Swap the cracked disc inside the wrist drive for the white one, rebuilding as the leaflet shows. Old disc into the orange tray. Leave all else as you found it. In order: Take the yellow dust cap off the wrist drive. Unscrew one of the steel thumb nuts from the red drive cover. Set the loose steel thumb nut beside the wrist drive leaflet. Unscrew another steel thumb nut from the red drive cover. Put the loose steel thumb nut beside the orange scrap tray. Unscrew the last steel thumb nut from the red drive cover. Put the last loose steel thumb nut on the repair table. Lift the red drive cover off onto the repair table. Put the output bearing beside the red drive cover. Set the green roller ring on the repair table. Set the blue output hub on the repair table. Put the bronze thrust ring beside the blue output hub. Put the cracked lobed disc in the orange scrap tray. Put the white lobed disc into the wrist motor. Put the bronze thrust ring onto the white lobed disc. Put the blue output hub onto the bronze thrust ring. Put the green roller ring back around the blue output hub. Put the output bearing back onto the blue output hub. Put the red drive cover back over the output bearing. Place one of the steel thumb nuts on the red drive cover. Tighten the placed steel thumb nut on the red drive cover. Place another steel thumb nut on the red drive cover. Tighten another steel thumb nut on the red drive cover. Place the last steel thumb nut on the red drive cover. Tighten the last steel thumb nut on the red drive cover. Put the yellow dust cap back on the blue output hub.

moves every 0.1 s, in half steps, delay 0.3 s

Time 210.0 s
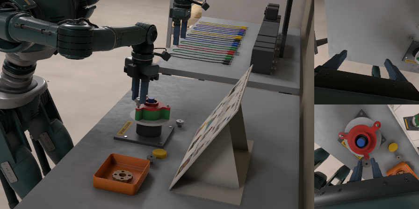C521 R499647627500600500569500428025e456583565 L532622730500600500472500404110e481576785

hold
R501504498500508500500
R501504498500550500500
R501504498500594500500
R501504498498612499500
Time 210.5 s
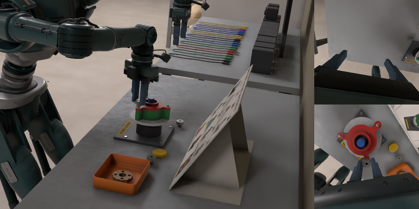C521 R499648627500600500567500426025e456583566 L532622730500600500472500404110e481576785

R500504500498616499500
R500504500500620500500
R500504500499618502500
R500504500499618502500e500494500
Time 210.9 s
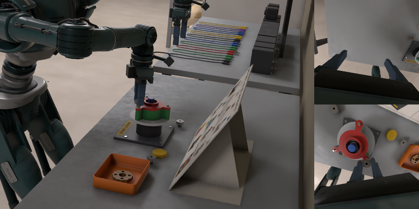C521 R499648627500600500508500400025e456584565 L532622730500600500472500404110e481576785

R500504500500618500500
R500502500499618502500
R500502500499618502500
R500502500497618500500
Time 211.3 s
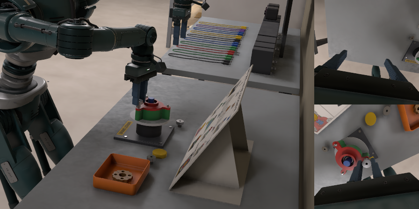C521 R499648627500600501427501431025e456583565 L532621730500600500472500404110e481576785

R500502500499618502500
R500502500499618502500e502490504
R500502500500616500500
R500502500500616500500
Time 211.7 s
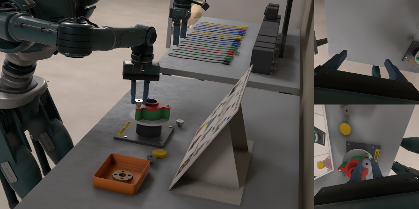C521 R499648627500600500401500513025e456583565 L532622730500600500472500404110e481576785

R500502500499616502500
R500502500499618502500
R501502498500616500500
R501502498498616499500
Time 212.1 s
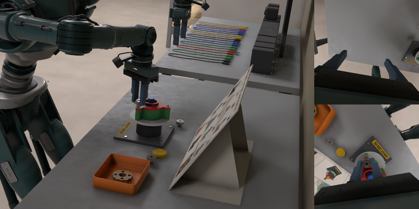C521 R498648627500600500447500585025e456581566 L532622730500600500472500404110e481576785

R501502498497616500500e502490504
R501502498499616502500
R501502498499616502500
R501502498497618500500
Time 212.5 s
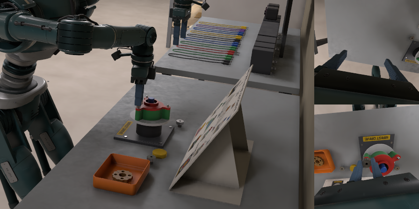C521 R498648627500600500532499595025e456580566 L532622730500600500472500404110e481576785

R501502498497618500500
R501502498499616502500
R501502498499608502514e502490504
R501502498499570502508
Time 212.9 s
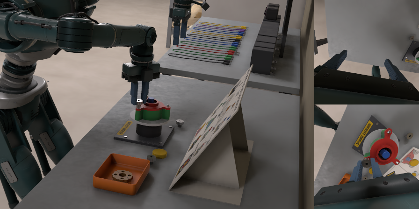C521 R499648627501600500594499535025e456580566 L532622730500600500472500404110e481576785

hold
R499500502
R499500502500492500500
R500500500500450500500
